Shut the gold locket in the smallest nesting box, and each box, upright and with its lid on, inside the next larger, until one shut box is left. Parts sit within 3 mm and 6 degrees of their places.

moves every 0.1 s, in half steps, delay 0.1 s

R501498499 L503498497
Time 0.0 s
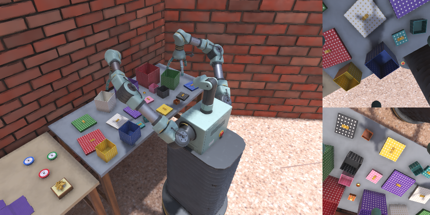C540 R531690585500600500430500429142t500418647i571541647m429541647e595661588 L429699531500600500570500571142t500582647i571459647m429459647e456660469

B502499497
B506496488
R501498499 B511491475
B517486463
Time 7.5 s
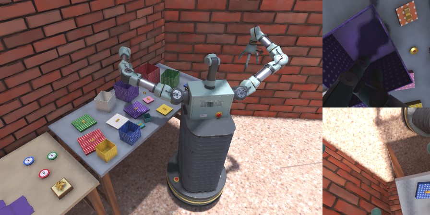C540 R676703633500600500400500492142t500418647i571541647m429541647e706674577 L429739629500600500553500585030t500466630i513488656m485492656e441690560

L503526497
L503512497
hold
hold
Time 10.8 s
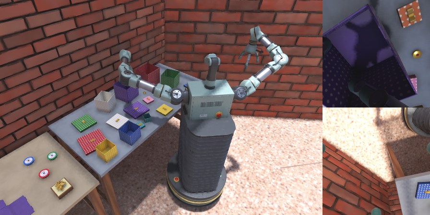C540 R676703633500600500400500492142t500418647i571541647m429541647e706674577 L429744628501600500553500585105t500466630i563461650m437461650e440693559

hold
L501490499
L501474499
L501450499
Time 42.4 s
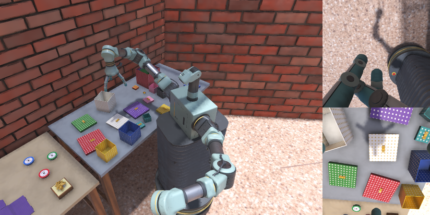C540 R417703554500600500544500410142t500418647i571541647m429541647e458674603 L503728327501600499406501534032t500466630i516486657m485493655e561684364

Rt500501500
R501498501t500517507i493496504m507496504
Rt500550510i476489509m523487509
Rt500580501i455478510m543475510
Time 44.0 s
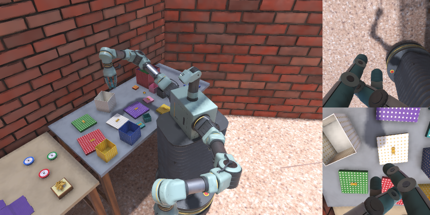C540 R410710562501600500528500404030t500534630i513513655m485508655e457679606 L504724338501600499406501534032t500466630i516486657m485493655e567682365

R419588602501560501500 L521452615501500501500
R424584596501558501500 L517460596
R435572584501550501500 L514470570
R446558570501542501500 L510480548
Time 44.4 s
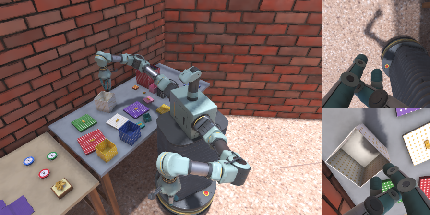C540 R396726579501600500493500400030t500534630i513513655m485508655e455689608 L507715359500600499406500534032t500466630i516486657m485493655e574680366

R461540551500530503500 L508488527
R476526535500520503500
R488514519501512501500
hold
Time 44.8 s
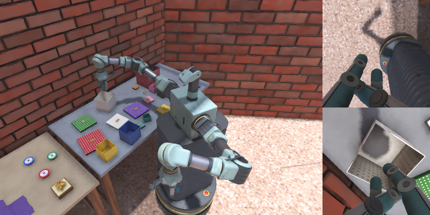C540 R387734589501600500473500404030t500534630i513513655m485508655e453693608 L508713365500600500406500534032t500466630i516486657m485493655e575679366

hold
hold
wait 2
R504496498
R503496497
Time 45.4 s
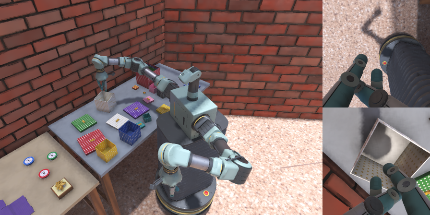C540 R387735590500600500470500405030t500534630i513513655m485508655e453693607 L509713365500600500406500534032t500466630i516486657m485493655e575679366

L501498499
hold
R503496500
hold
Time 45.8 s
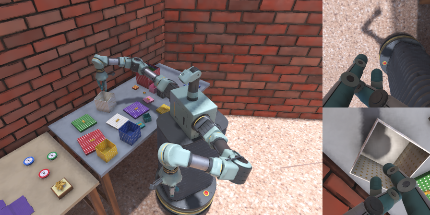C540 R387735590500600500470500405030t500534630i513513655m485508655e453693607 L508713365500600500406500534032t500466630i516486657m485493655e574679366

hold
R501496499499488501500
R497496497499472501500
R494496495500450500500
R490496493500434500500
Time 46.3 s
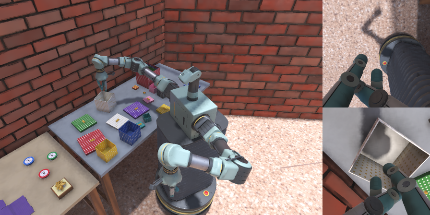C540 R386735590500600500476500403030t500534630i513513655m485508655e453693607 L508713365500600500406500534032t500466630i516486657m485493655e574679366

R487496491500422500500
R486496492500416500500
R486498492500412500500
R486496492500412503500
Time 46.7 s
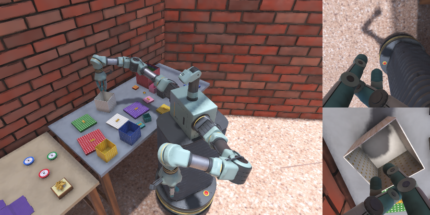C540 R384735588501600500518500402030t500534630i513513655m485508655e451691604 L508713365500600500406500534032t500466630i516486657m485493655e574679366

R486498492499412501500
R486496492500412500500
R486496492500414500500
R488496492501420501500
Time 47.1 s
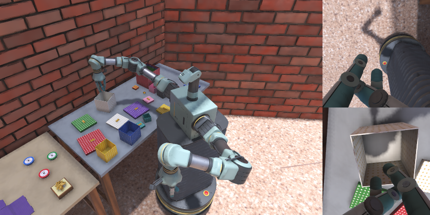C540 R381735587500600500565500424030t500534630i513513655m485508655e449690601 L508713365500600500406500534032t500466630i516486657m485493655e574679366

R490496493500430503500
R491496495500442500500
R494496497500458500500
R497496497500472500500
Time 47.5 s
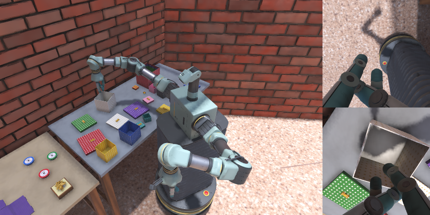C540 R379735586500600500591500458030t500534630i513513655m485508655e447689598 L508713365500600500406500534032t500466630i516486657m485493655e574679366

hold
R501498499500494500500
hold
hold
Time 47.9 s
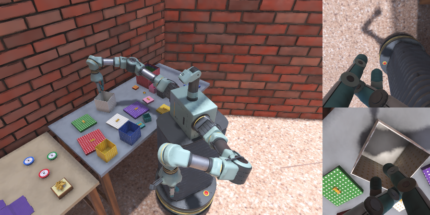C540 R378735585500600500595500470030t500534630i513513655m485508655e446688597 L508713365500600500406500534032t500466630i516486657m485493655e574679366

hold
R504520501
R504544501499500501500
R504566501
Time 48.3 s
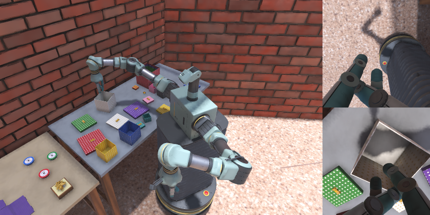C540 R378737585500600500595500470030t500534630i513513655m485508655e446688597 L508713365500600500406500534032t500466630i516486657m485493655e575679366

R501572501
R501560501
R503542500
R503520500
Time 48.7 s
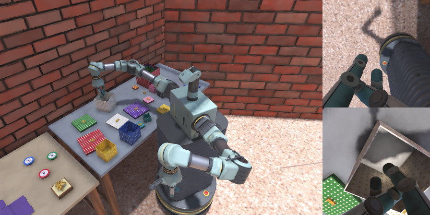C540 R378748585500600500595500470030t500534630i513513655m485508655e447695600 L508713365500600500406500534032t500466630i516486657m485493655e575679366

hold
R503500500
hold
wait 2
Ri507499500m495504500
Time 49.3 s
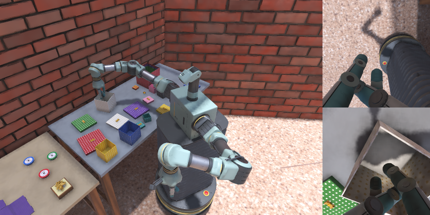C540 R378751585500600500595500470030t500534630i513513655m485508655e447696601 L508713365500600500406500534032t500466630i516486657m485493655e574679366

hold
Ri509501501m495504500
Ri512505502m490506501
Ri512506502m489506502
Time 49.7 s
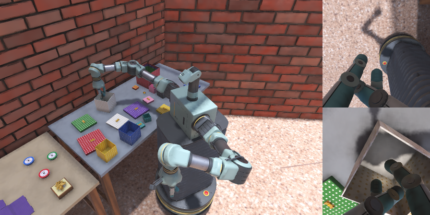C540 R378751585500600500595500470038t500534630i521512656m480512655e447696601 L508713365500600500406500534032t500466630i516486657m485493655e574679366

Ri510506501m488507501
Ri508505500m489506501
Ri508505500m491505500
Ri509505500m491505500
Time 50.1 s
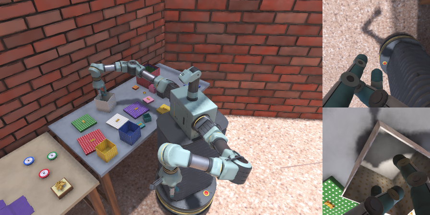C540 R378751585500600500595500470057t500534630i533519657m466519657e447696601 L508713365500600500406500534032t500466630i516486657m485493655e574679366

Ri509505499m492504499
Ri508504499m492504499
Ri508504499m492505499
Ri509506498m491505498
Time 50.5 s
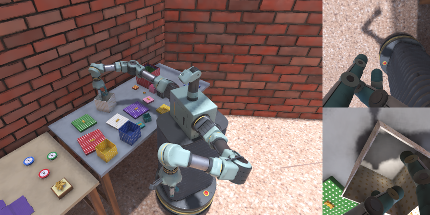C540 R378751585500600500595500470072t500534630i543524656m457524656e447696601 L508713365500600500406500534032t500466630i516486657m485493655e574679366

Ri509506498m491505498
Ri509505498m492505498
Ri510506497m490506497
Ri512505497m488506497
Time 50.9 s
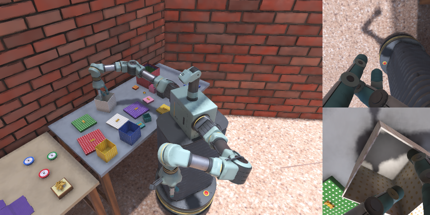C540 R378751585500600500595500470083t500534630i549530655m451530655e447696601 L508713365500600500406500534032t500466630i516486657m485493655e574679366

Ri515505497m485505497
Ri516502497m484502497
R503488500i518499496m482499496
R503470500i518498496m482499496
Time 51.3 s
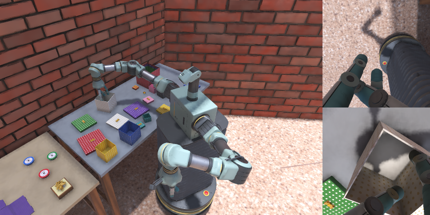C540 R378751585500600500595500470085t500534630i549532655m451532655e447696601 L508713365500600500406500534032t500466630i516486657m485493655e574679366

R503444500m482499496
R504412498
R504386498
R504368498
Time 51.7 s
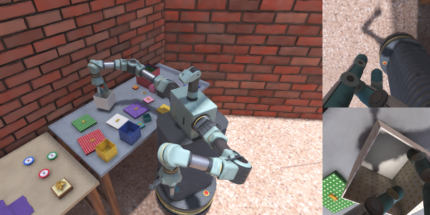C540 R378741585500600499596500470082t500534630i549529655m451529655e447693600 L508713365500600500406500534032t500466630i516486657m485493655e575679366

R504364498
R503370500
R503384500
R503404500
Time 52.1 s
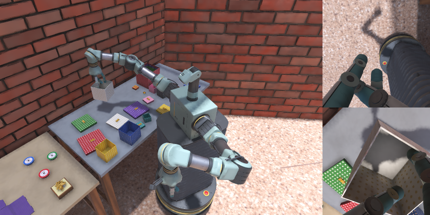C540 R378719585500600499595500470082t500534630i549529655m451528655e446681592 L508713365500600500406500534032t500466630i516486657m485493655e575679366

R504424498
R504446498
R504464498
hold
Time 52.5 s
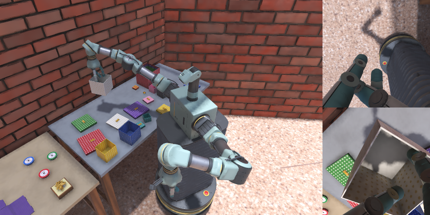C540 R378706585500600499595500470082t500534630i549529655m451528655e444673580 L508713365500600500406500534032t500466630i516486657m485493655e574679366

hold
hold
hold
hold
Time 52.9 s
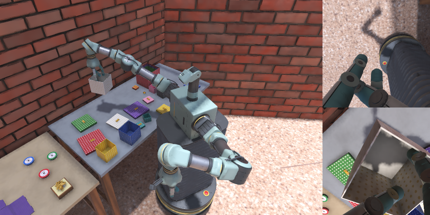C540 R378705585500600499595500470082t500534630i549529655m451528655e442673576 L508713365500600500406500534032t500466630i516486657m485493655e575679366

hold
B497500496
B487500485
B476501473
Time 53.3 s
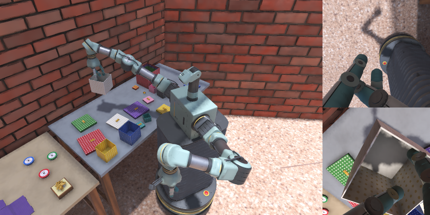C540 R379706587500600500595500470082t500534630i549529655m451528655e443673577 L507713365500600500406500535032t500466630i516486657m485493655e574679366

B474501471
B483500481
L501500499 B493500488
B496499480
